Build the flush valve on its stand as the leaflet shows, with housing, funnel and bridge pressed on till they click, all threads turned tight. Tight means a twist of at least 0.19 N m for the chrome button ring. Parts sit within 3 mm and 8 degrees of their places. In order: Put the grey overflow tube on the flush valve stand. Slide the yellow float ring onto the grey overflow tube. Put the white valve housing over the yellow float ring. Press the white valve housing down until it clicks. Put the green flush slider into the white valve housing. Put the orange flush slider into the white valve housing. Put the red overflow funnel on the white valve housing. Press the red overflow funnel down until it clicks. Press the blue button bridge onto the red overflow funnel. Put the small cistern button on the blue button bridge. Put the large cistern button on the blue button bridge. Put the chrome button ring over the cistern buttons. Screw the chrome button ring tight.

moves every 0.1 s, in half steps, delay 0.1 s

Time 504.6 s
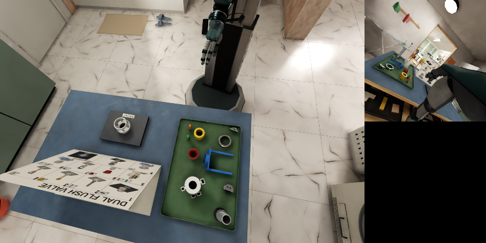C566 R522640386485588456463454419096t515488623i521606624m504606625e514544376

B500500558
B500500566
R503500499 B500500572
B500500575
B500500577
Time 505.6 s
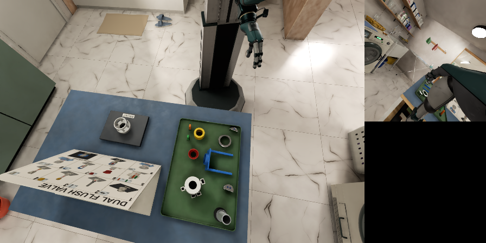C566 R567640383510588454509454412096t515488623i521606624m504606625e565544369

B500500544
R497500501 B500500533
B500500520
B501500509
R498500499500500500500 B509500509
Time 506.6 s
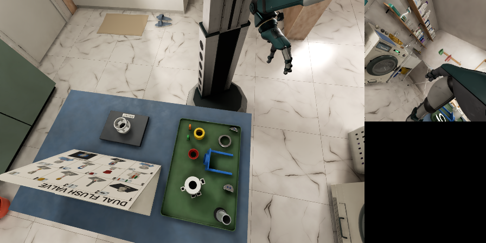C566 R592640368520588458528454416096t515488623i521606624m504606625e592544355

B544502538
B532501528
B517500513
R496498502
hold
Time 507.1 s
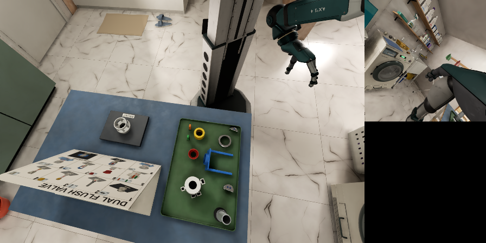C566 R604640358523589460535454419096t515488623i521606624m504606625e605544345

hold
hold
hold
R500498500
Re501498498
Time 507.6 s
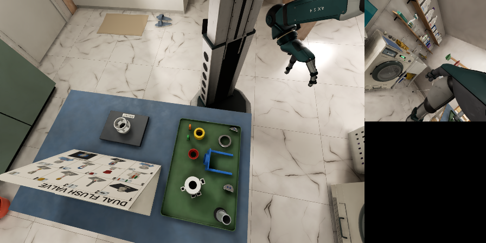C566 R603640358523588459535454419096t515488623i521606624m504606625e605544345

Re499500497
Re499500497
R501500498e501500496
Re501502496
R500500500e501502496
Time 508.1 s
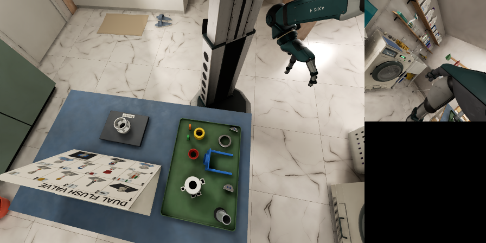C566 R603640358523589459535454419096t515488623i521606624m504606625e605544344

Re502500497
hold
hold
R498500499500500500500
hold
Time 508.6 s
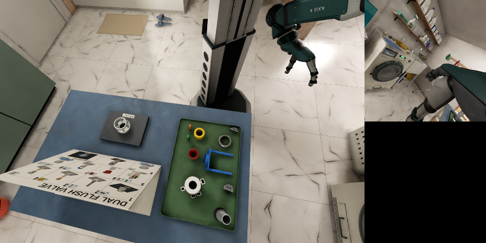C566 R603640358523589459535454419096t515488623i521606624m504606625e605544344

R500502500
R500506500
R500512500e501510498
R500522500e498522499
R500532500e501530498
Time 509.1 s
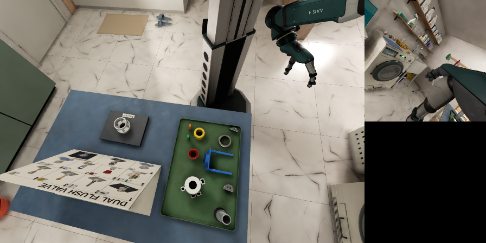C566 R603643358523589460535454419096t515488623i521606624m504606625e605547344

R500542500e500540500
R500548500e500546500
R500546500e500544500
R500538500e501536498
R500536500e501534498
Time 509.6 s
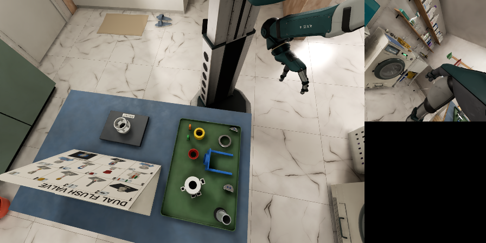C566 R603654358523589460535454419096t515488623i521606624m504606625e605558344

R500540500e498540499
R500542500e498542499
R500540500e501538498
R500540500e500540500
R500542500e500542500
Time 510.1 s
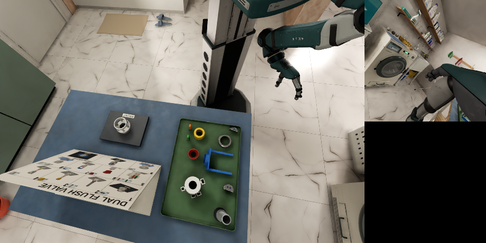C566 R603666358523589460535454419096t515488623i521606624m504606625e605570344

R500540500e500540500
R500538500e498538499
R499538502e498538499
R499534502e501534498
R500536500e499534497
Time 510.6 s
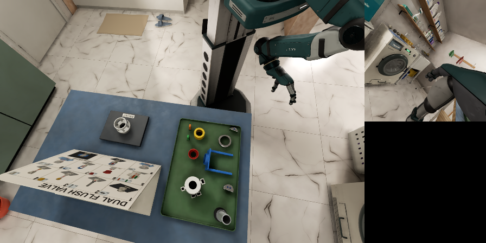C566 R603676358523589460535454419096t515488623i521606624m504606625e605580344

R500542500e501540498
R500544500e501542498
R498544499e501542498
R498544499e498542499
R500536500e499534497
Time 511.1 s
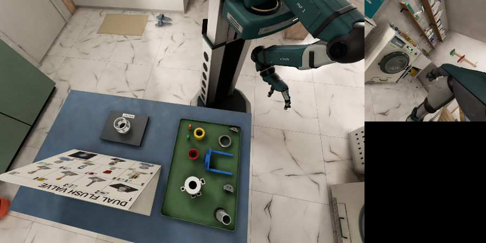C566 R603688358523589459535454419096t515488623i521606624m504606625e605592344

R500532500e503532499
R500528500e501528498
R500522500e499522497
R500512500
hold
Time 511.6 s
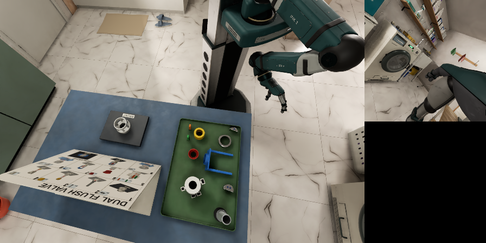C566 R603694358523589460535454419096t515488623i521606624m504606625e605598344

hold
hold
hold
R509498480503500502500
R519496455508502503500
R527488429511502505500
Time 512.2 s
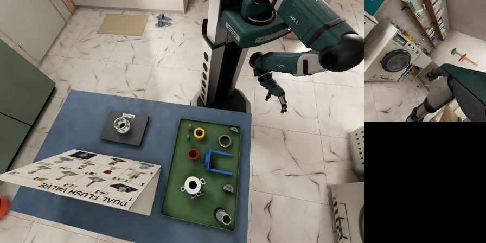C566 R605694355522589461536455418096t515488623i521606624m504606625e605592344

R528478413513504506500
R521466405514506507500
R512456404514508507500
R501446409513510506500
R490438416511512505500
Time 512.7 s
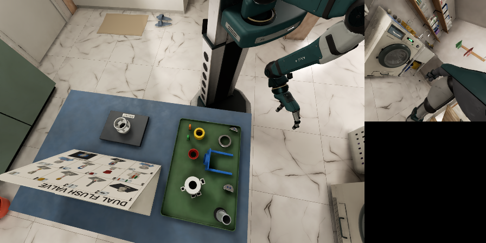C566 R610686332515595471533468411096t515488623i521606624m504606625e598558348

R476434421511514505500
R465432428511514505500
R455430435509516504500
R447430442508516503500
R438432448508518503500
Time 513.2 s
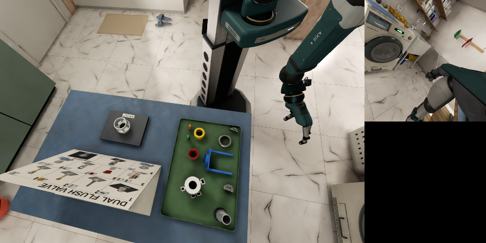C566 R602668312508597479522478405096t515488623i521606624m504606625e583534360

R431434455508518503500
R427436462506518502500
R420438468506520502500
R414442473506520502500
R411444478504520501500
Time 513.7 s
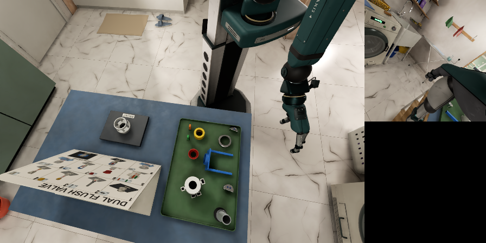C566 R583651302504599484505484401096t515488623i521606624m504606625e571521373

R406446485502522501500
R403450490502522501500
R401454496502522501500
R401460500502522501500
R400462505502522501500
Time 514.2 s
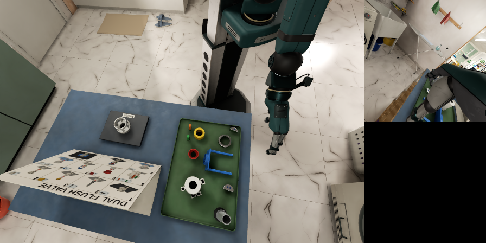C566 R558637299501599486485487402096t515488623i521606624m504606625e563515384

R398464508502522501500
R394470513502522501500
R394474517499524502500
R396476521499524502500
R401480525499522502500
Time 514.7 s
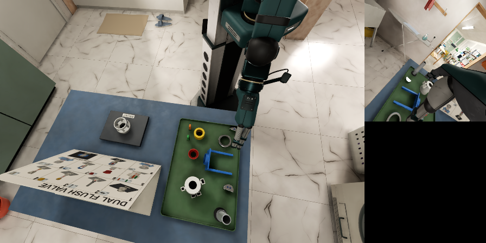C566 R532628302498599487464487407096t515488623i521606624m504606625e558513391

R415486522498518503500
R436492519499514502500
R463496511
hold
R496500502499500502500
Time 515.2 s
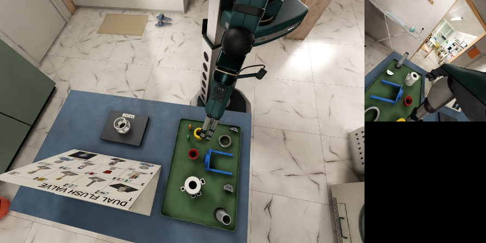C566 R516625306496599486453486413096t515488623i521606624m504606625e555512393

hold
hold
R502506475503490507500t500505501i500495501m500494500
R508512450504478515500t500512501i500488501m500488500
R511520423506466523500i500486501m500488500
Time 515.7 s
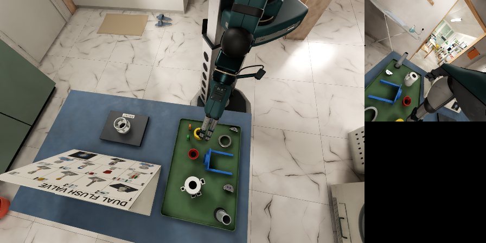C566 R516626303493599487459485410096t515491624i521602625m504603625e554514389

R515522406507460529500t500513500i500488500m500488500
R518522396505458532500t500512500i500489500m500488500
R520524393504456534500t500511500i500490500m500488500
R522526394504458534500t500511500i500494500m500497500
R520526395504460534500t500504500m500496500
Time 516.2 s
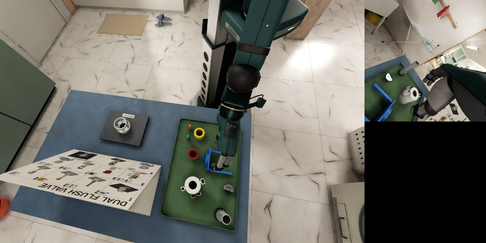C566 R519632276470594486499485401058t515510624i521583626m504584625e551525370

R519524394502460536500t501511499i500492499m500495499
R519524394501462537500t500499500i500499500m500497500
R519526397500462536500i500501500
R519526401501466534500
R516520416500472529500m500501500
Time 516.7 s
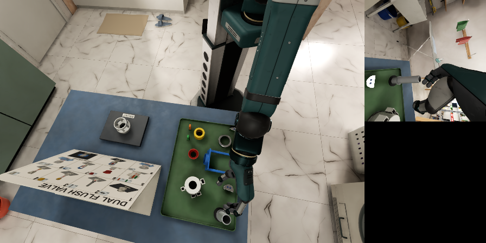C566 R522638248448581474538494408052t515514624i521580625m504581625e552542353

R513514439500480522500
R507508468498488513500
R505502489
hold
hold
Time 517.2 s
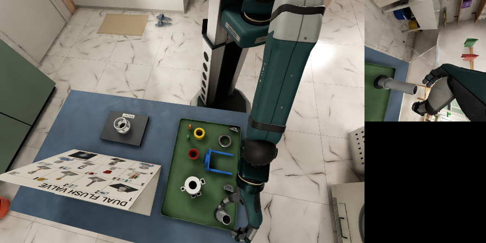C566 R523641237441574467550500413053t515513624i521581625m504581625e553549349

hold
hold
R500512500
R500524500
R500530500
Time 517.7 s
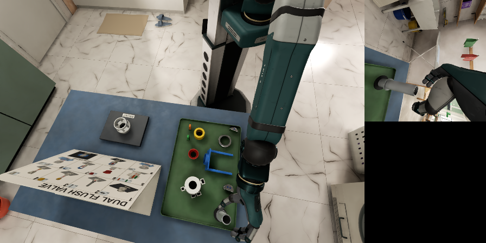C566 R524643237441574466550500413053t515513624i521581625m504581625e553550348

R500532500
R500532500
R500528500
R500518500
hold
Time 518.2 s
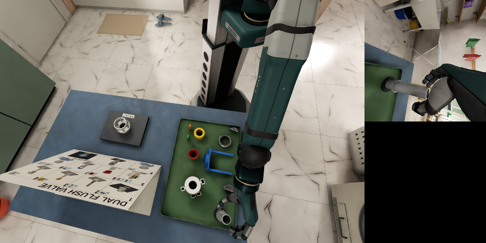C566 R524651237441574467550500413053t515513624i521581625m504581625e552555346

hold
Rt500505500i500495500m500495500
hold
Rt500505500i500495500m500495500
Rt500504500i500495500m500495500
Rt500504500i500495500m500495500
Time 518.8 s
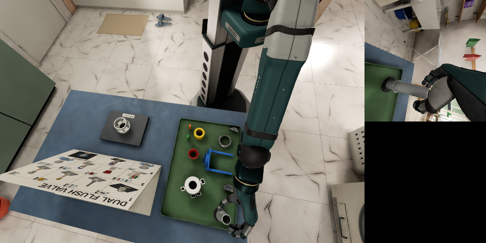C566 R524651237441574466550500413042t515518624i521575625m504575625e552555346

Rt500504500i500495500m500495500
Rt500504500i500495500m500495500
Rt500504500i500495500m500495500
Rt500504500i500495500m500495500
Rt500504500i500495500m500495500
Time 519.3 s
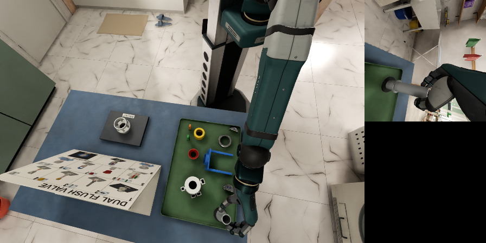C566 R524651237441574466550500413029t515524624i521567625m504568625e552555346

Rt500504500i500495500m500495500
Rt500505500i500494500m500495500
Rt499500500i500500499m500498500
Rt500508498i500495498m500498499
Rt501516496i500491497m500497498
Rt502522493i499487496m500495497
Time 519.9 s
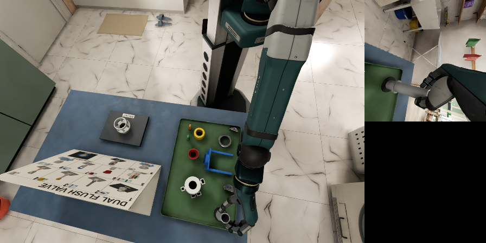C566 R524651237441574466550500413023t515526625i521564625m504564625e552555346

Rt502520494m500494497
Ri499486496m500493498
hold
hold
hold
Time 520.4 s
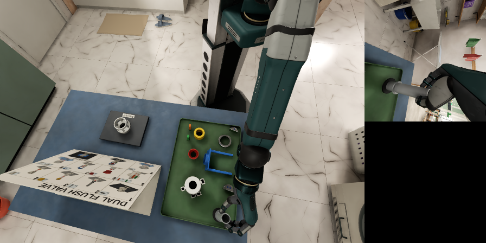C566 R524651237441574466550500413021t515527624i521563626m504563625e552555346

R500480500
R500454500
R500426500
R499410502
R492402509501502498500
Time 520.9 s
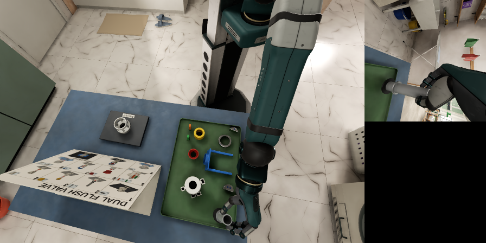C566 R524639237441573466550500413021t515527624i521563626m504563625e553547350

R480402518501504498500
R458422537500508500500
R435448553500512500500
R423474564500514500500
R419492566502514501500
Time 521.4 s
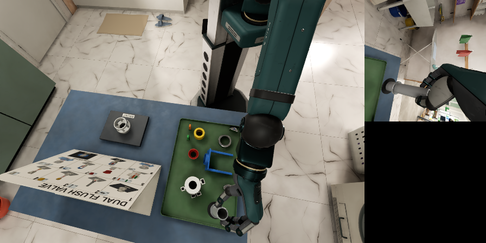C566 R513619246439574470544500410021t515527624i521563626m504563625e550534361

R417500569502516501500
R417500569500516500500
R416500571500518500500
R414500570500518500500
R415500568502518501500
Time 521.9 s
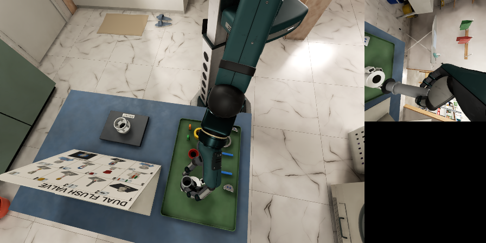C566 R492619265435574480530500405021t515527624i521563626m504563625e544528370

R417500569502518501500
R416500571500518500500
R416498571500518500500
R416500571502518501500
R414500570502518501500
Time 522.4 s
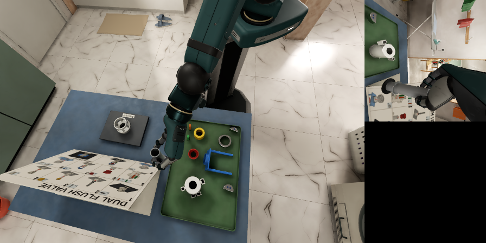C566 R469619283433574491514500401021t515527624i521563626m504563625e537526376

R416500571500518500500
R416498571500518500500
R416498571500518500500
R416500571500518500500
R416500571500518500500
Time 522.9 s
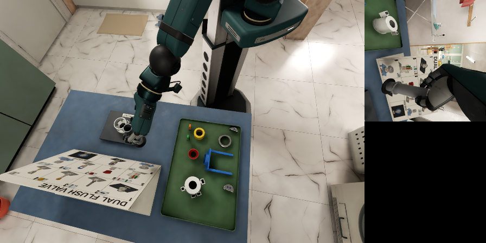C566 R447619302432574502497500400021t515527624i521563626m504563625e530526382

R416500571500518500500
R417502572500518500500
R418506570502516501500
R429530561502514501500
R444552547499512502500
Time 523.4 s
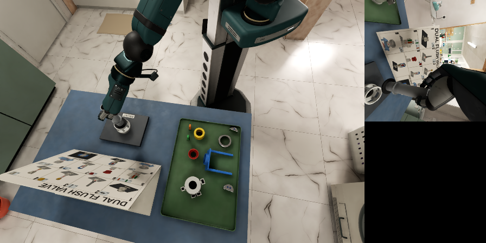C566 R425620321434574514480501402021t515527624i521563626m504563625e521530386

R469560527
R489554512
R501532503
R500510500500500500500m501493496
hold
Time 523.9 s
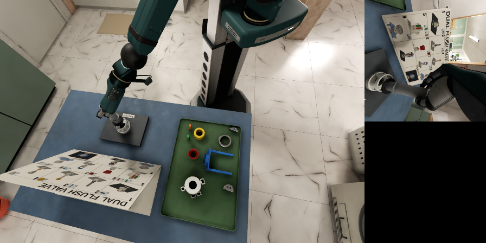C566 R420633326434573516476500403021t515527624i521563626m504563625e515536385

hold
R501506498
R498512496
R498516496
R500518500
